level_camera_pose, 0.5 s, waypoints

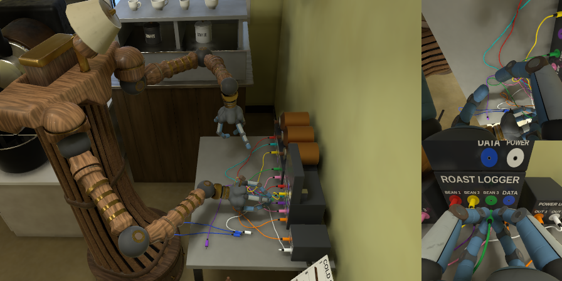R 200 1207 1019, 97 24 -5, -20 68 -70, 8, tips 0 -18 179, 13 0 179, 0 10 178, -14 1 178. L 56 1107 1364, 3 100 -5, 85 0 53, 24, tips 0 22 163, 146 0 157, 0 -22 163, -146 0 158. Base. Camera 1328, -3 64 77, 100 5 0
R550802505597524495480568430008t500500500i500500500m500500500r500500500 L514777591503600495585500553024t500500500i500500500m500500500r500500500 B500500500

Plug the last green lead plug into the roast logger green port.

R559803504599512499491570429000t500513492i480500488m500482488r519499488 Lm500500501
